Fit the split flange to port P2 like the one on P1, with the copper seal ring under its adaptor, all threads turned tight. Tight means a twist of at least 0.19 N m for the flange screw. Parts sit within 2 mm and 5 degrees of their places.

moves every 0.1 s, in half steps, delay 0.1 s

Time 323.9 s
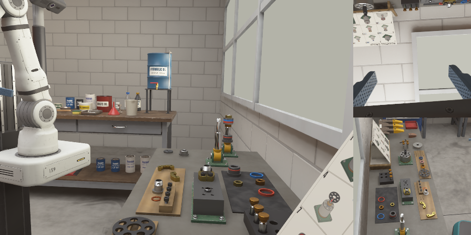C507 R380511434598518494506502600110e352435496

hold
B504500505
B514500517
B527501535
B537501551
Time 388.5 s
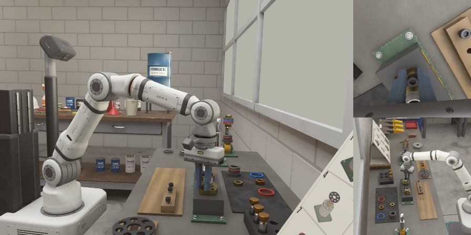C507 R521581448500600500420500560016e438506488

R497498506500618500500
R499498506500608500510
R500498504500560500505
R502498500500502500500
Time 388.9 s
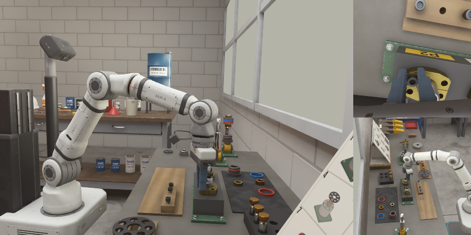C507 R520581449500600500486500599020e437505488

R502500496500442500500
R501500494500402500500
R503500494500386500500
R505500493500382500500
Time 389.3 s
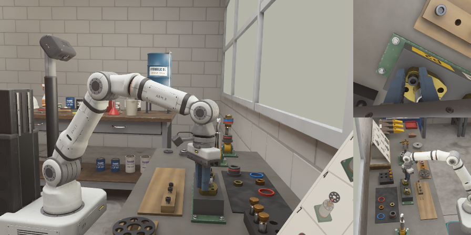C507 R520581448500600500443500582021e438505488

R508500495500380500500
R508500497500380500500
R508500499500382500500
R506500499500390500491
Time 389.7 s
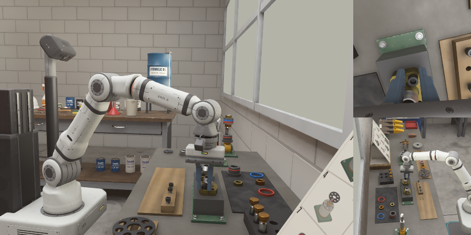C507 R522581447500600500400500509021e439506487

hold
R500498500500498500500
R496498500500558500500
R494498501500598500500
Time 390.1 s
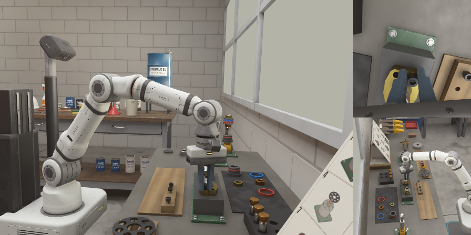C507 R522581447499600500402500481015e440507487

R492498503500614500495
R492498505500618500500
R494498505500620500500
R495498507500620500500
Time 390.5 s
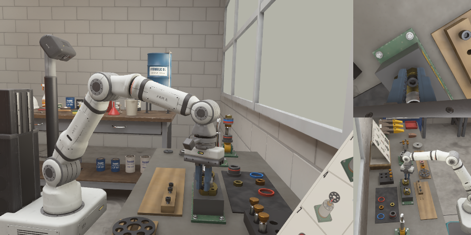C507 R521581448499600500419500559015e438506488

R497498508500618500500
R499498508500610500510
R500498504500562498506
R502498500500502498500
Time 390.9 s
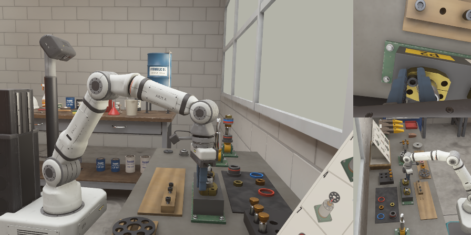C507 R520581449499600500486500599015e437505488

R502498496500444500500
R503500494500404500500
R503500494500384500500
R505500493500382500500
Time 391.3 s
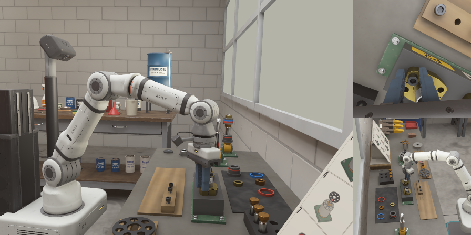C507 R520581448500600500443500582021e438505488

R508500495500382500500
R508500497500382500500
R508500499500382500500
R508500499500390500500
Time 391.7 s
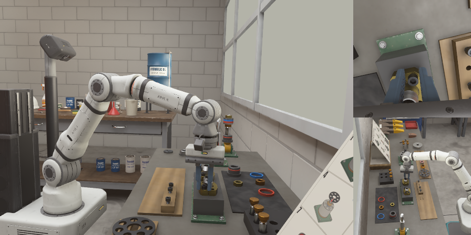C507 R522581447500600500401500511021e439506487

R504500500500428500500
hold
hold
hold
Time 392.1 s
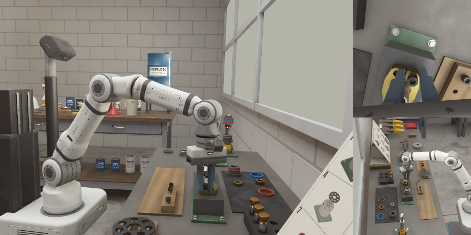C507 R523581447500600500405500468021e440507487

R500500500500510500491
R498498500500526500500
R496498500500562500500
R492500501500596500500
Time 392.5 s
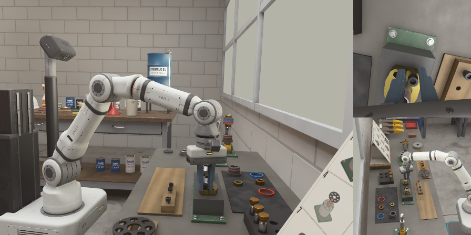C507 R522581447499600500402499482016e440507487

R492500503500614500500
R492500505500618500500
R494500505500618500495
R495500507500618500500
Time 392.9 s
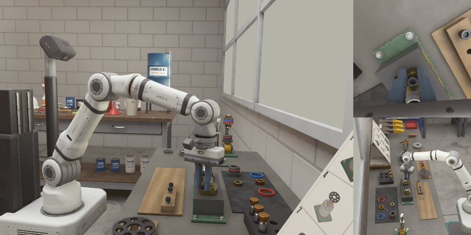C507 R521581448499600500420500559016e438505488

R497500508500618500500
R499498508500610500510
R500498504500562500505
R502498500500502498500
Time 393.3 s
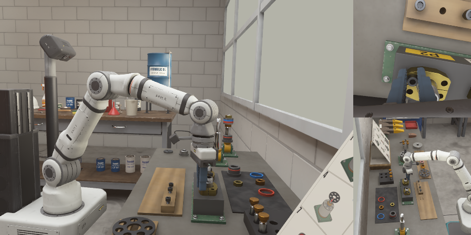C507 R520581449499600500486500599017e437505488

R502500496500444500500
R501500494500406500500
R503500494500388500500
R505500493500384500500
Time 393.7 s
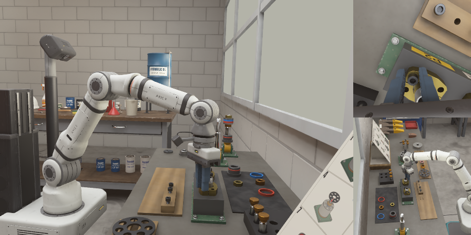C507 R520581448500600500444500583021e438505488

R506500495500384500500
R508500497500384500500
R508498499500384500500
R508500499500394500491
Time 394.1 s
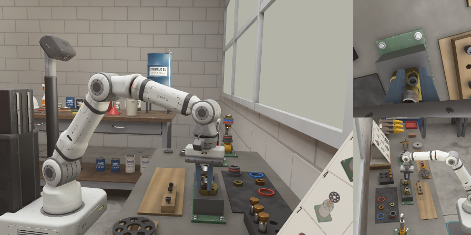C507 R522581448500600500401500513021e439506487

hold
R498500500500498500500
R496498500500554500500
R494498501500594500500
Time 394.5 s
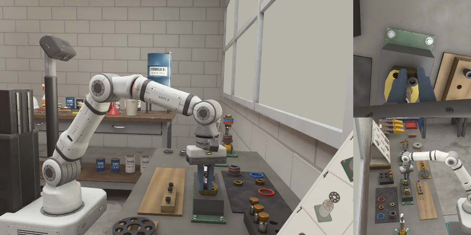C507 R522581447500600500401500485015e440506487

R492498503500614500496
R492498505500616500500
R494498505500616500500
R497498506500616500500
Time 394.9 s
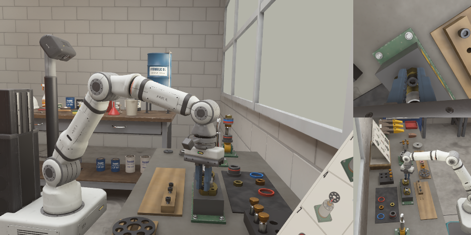C507 R521581448500600500421500561015e438505488

R497498508500616500500
R499498506500606500510
R500498504500558498506
R502498500500502498500
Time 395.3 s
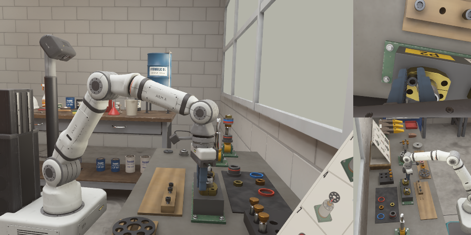C507 R520581449499600500486500599015e438505488

R502498496500446500500
R501500494500408500500
R503500492500390500500
R505500493500386500500
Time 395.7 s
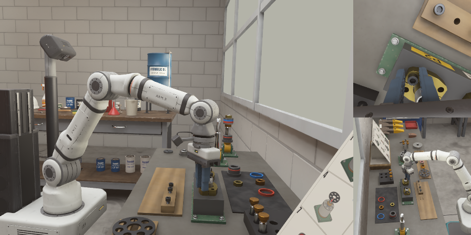C507 R520581448500600500445500583021e438505488

R508500495500386500500
R508500497500386500500
R506500499500388500500
R506500499500394500500
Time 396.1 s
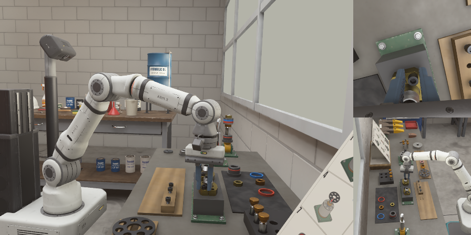C507 R522581447500600500401500516021e439506487

R504498500500432500500
R502500500500474500500
hold
hold
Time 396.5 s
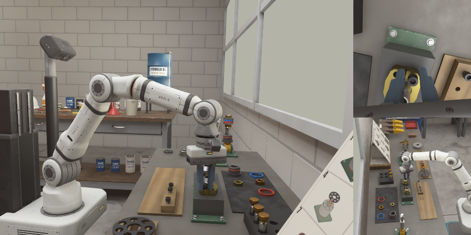C507 R522581447500600500403500475021e440506487

R498498500500510500491
R498498500500526500500
R496498500500558500500
R494500501500588500500
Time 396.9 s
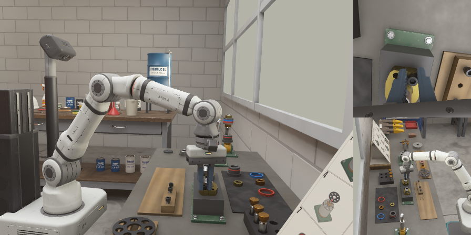C507 R522581447500600500401500488015e440506487

R492500501500604500500
R492498503500606500495
R494498505500608500500
R494498505500608500500
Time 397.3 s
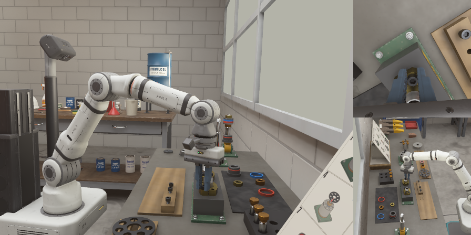C507 R521581448500600500419500559015e438505488

R497498506500606500500
R497498506500598500510
R498498504500554500506
R500498500500500500500
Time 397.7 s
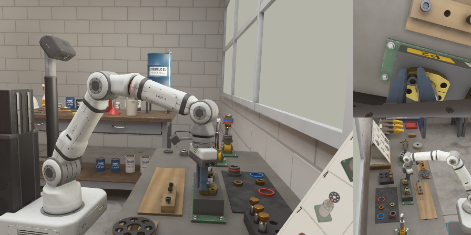C507 R520581449500600500478500597018e437505488

R502500496500448500500
R504500496500412500500
R506498495500396500500
R506498497500392500500
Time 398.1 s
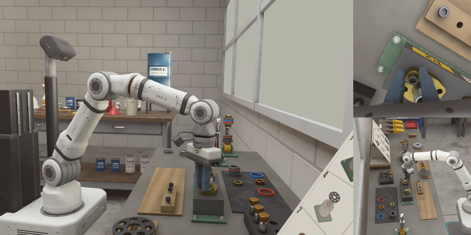C507 R520581448500600500439500579021e438505488

R506498497500392500500
R506498499500392500500
R506498501500392500500
R504500502500400500479
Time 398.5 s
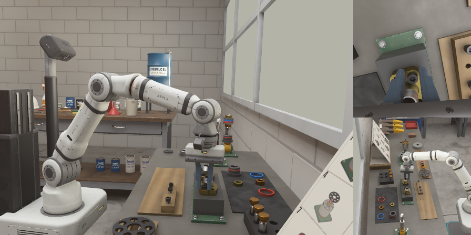C507 R522580448500600500401500513021e439506488

R502500502500436500500
hold
R500500500500496500500
R500500500500508500500
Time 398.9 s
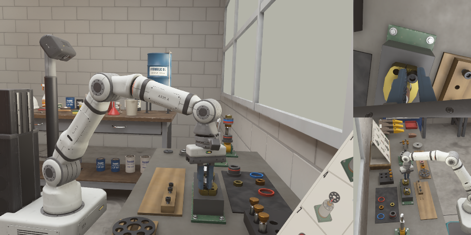C507 R522580448500600500403500475015e439506488

R498500500500548500500
R496500500500592500500
R496500500500616500500
R496500502502620500500
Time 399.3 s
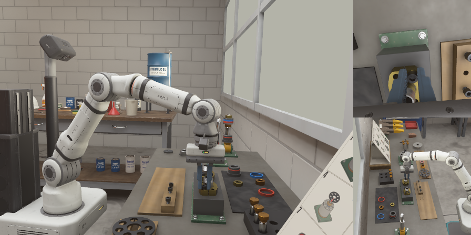C507 R522580448500600500402500519015e439506488

R496500502502618500500
R496500502500610500500
R498500502500572500500
hold
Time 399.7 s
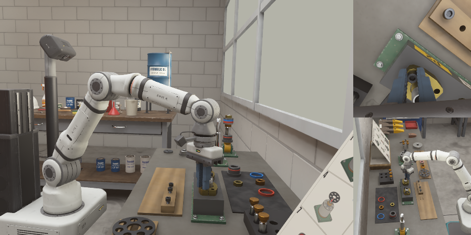C507 R521580449500600500444500583015e438505488

R500500500500508500500
hold
hold
R500500500500502500510
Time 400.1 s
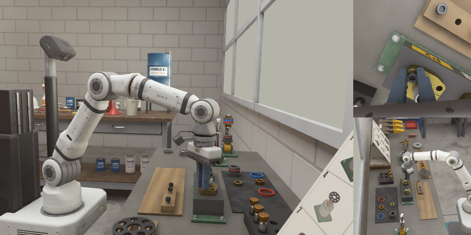C507 R521580449500600500449500586015e438505488

R500500500500502500506
hold
hold
hold
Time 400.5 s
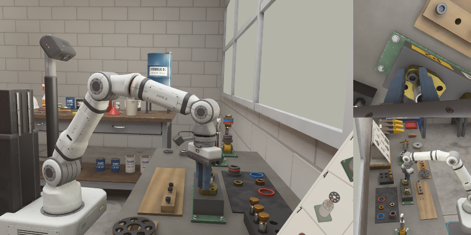C507 R521580449500600500450500587021e438505488

hold
R500486500
R496470500500498500500
R476450501500490500500
R448444504500480500511
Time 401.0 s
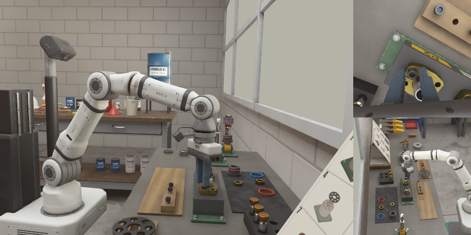C507 R520576449500600500449500586021e437505488

R414470507500466500500
R394508509500454500500
R406544506500454500500
R436560505500462500500
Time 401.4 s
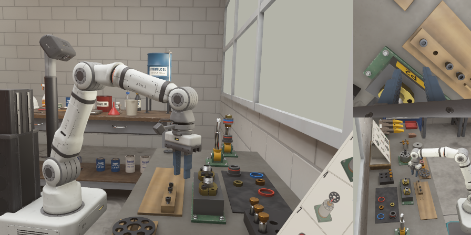C507 R502573450500600500428500569032e424497493

R466556502500476502500
R486538501498486502500
R496520500
R500510500500498500500
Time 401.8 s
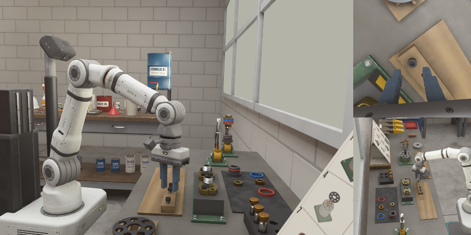C507 R495583451500600500417500556032e419495494

hold
R500500500
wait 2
R500506500500502500494
R500516500
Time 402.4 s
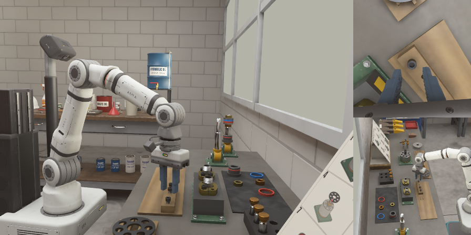C507 R495584450500600500417500556032e419495494

R500526500500504500500
R500528500
R500524500
R500516500
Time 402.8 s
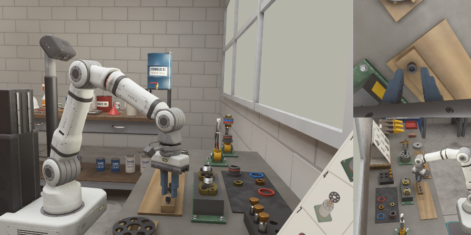C507 R495588450500600500419500558026e420495493

R500510500
hold
hold
R500500500500500500484
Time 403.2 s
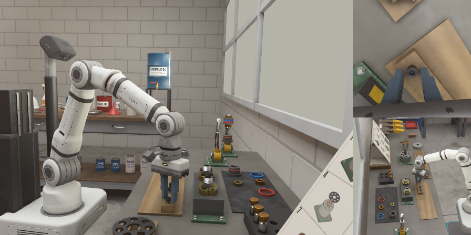C507 R496591450500600500419500558026e421496493

hold
hold
hold
hold
